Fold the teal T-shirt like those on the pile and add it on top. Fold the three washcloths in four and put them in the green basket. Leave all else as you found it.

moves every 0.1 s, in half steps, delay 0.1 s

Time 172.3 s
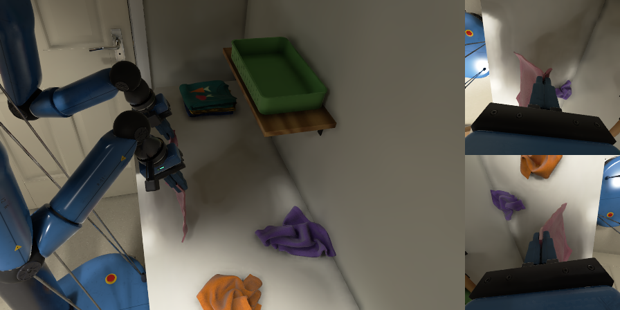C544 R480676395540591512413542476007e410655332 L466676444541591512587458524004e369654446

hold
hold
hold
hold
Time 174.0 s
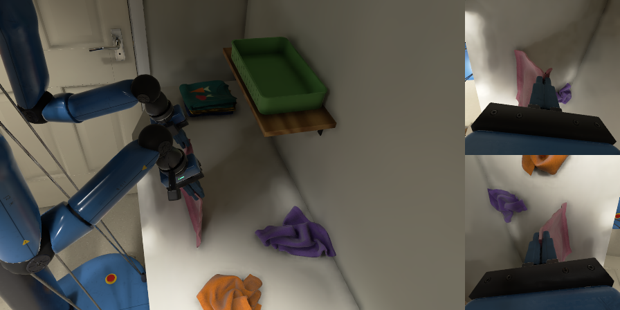C544 R494689399540591511413541475007e415656339 L480689448540591511588458524004e379656444

R541528512500500504500 L542528510498500504500
R543528512 L541528512
R541528512500500502500 L541528512500500502500
R540528510498500504500 L541528512500500504500
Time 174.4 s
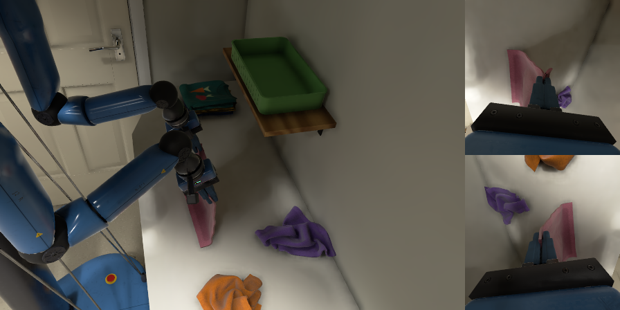C544 R502695402538592511412539475007e422656344 L488695451538592510589461525004e389656444

R540528510 L541528512
R539530512500500502500 L540530510498498502500
R539532512500500502500 L538530510
R540532510500500502500 L537532512500500502500
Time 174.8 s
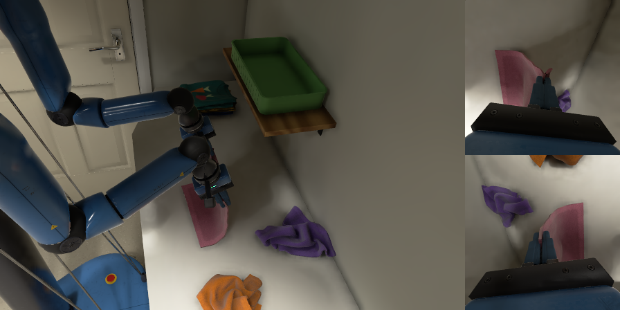C544 R511702404536593510411537475007e429655350 L498702453536593510589463526004e398655444

R538532510500500502500 L537532512500500504500
R537532512500500502500 L538532510
R534532510 L536532510
R518532505500500498500 L518534505500500496500
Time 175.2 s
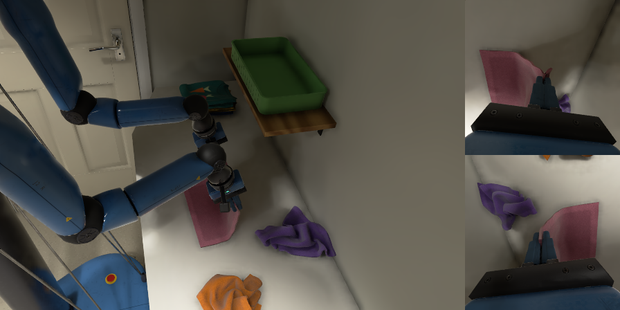C544 R520709407534593510410536474007e436653354 L506709456534593509590464525004e407654445

R496532500502500492500 L496532498502500492500
R472526493505500486500 L472526493505500488500
R459520486505500484500 L459518488505500484500
R455518488505500484500 L455520486503500482500
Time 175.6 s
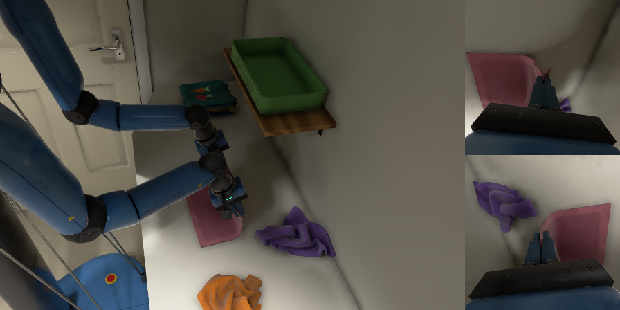C544 R518716406540591512413542475007e429655350 L504716455540591511587458524004e399655444

R459522488505500484500 L461522488503500484500
R470522491505500486500 L470520493505500486500
R482516495502500490500 L480516495502500490500
R492508500
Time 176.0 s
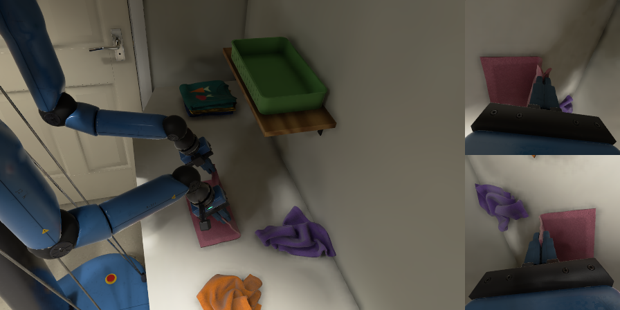C544 R510721403550585514418552477007e421656344 L496720453550585514582448523004e388656444

L498502500500500498500
L500500500
hold
hold
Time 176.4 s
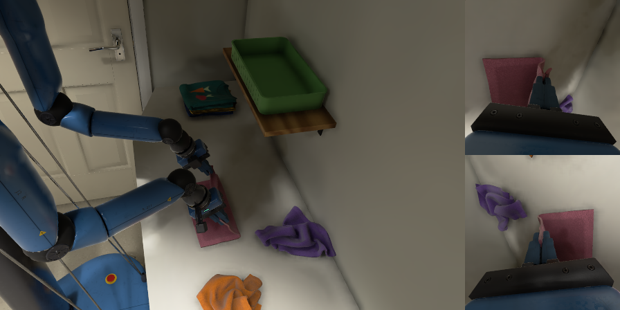C544 R509721404551585514418553477007e421656343 L496721453551585514581447523004e387656444

hold
hold
R496504498500498496500 L496504498502500498500
R492508496502498494500 L488508497502498494500
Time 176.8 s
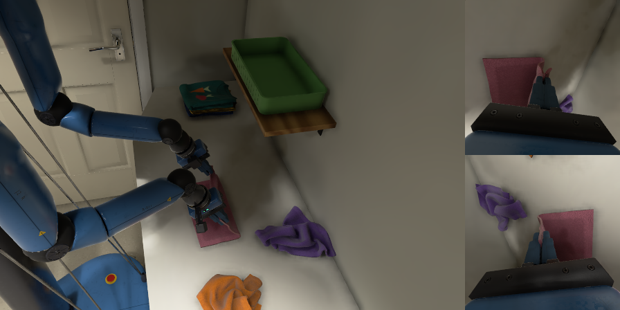C544 R509721404551585514419553477007e420656343 L496721452552584514581446523004e387656444

R486512495504498490500 L482514495502496490500
R482516493505498486500 L476518493505498488500
R480518491505498486500 L476518493505498486500
R480520493505496486500 L476518493505496486500
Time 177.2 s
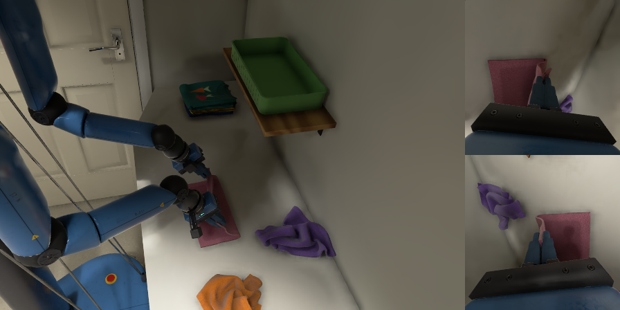C544 R506725402559579518424561477007e416656339 L491725451558579518576439523004e380656444

R484520493505496486500 L478520495505496486500
R486522493503498486500 L480524497505498486500
R486524493503498488500 L480524497505498486500
R486524493505498488500 L480524497505496486500
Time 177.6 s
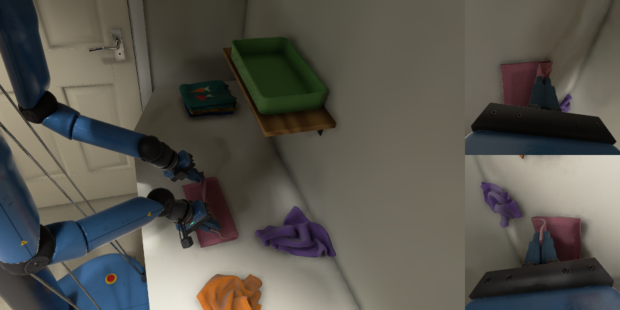C544 R503729401565573521431568477007e412656336 L487730450565573521570432522004e375655445

R488524493505498486500 L484524497505496488500
R488524495505498486500 L484526497505498488500
R490522496504498490500 L488522497502500490500
R494516498502500494500 L492516498502500494500
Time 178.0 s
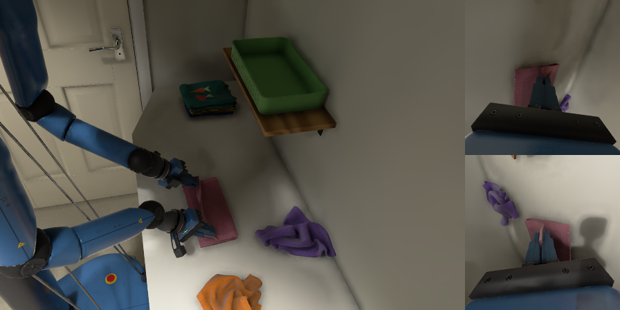C544 R500735400571566524438575479007e412656335 L483735449571566525563425521004e374655446

R498508498 L498508500
L500502502
R500500500
hold
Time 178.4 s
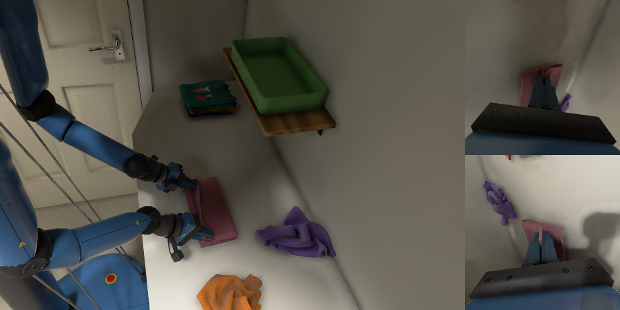C544 R500737399572564525439577479007e412656335 L483737449572565525561424520004e374655446

L500500502500500498500
hold
hold
R502494500500500500510 L498494500500498502510
